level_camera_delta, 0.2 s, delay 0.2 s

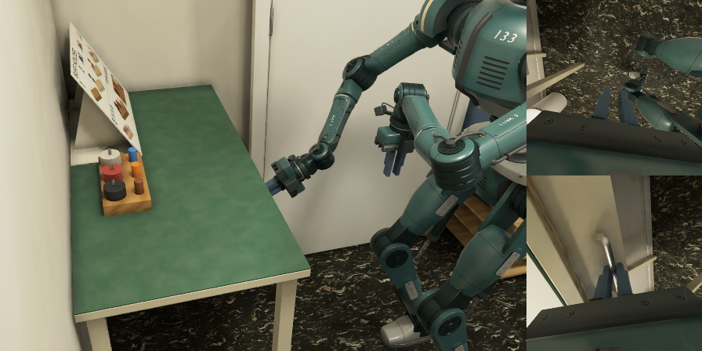R 23 888 1229, -82 51 -25, 48 86 16, 10. L 359 736 1146, -4 100 -1, 95 4 30, 16. Base. Camera 1583, 2 55 83, 100 -4 0

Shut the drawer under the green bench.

R493497498500500501497 L501500500500500500500
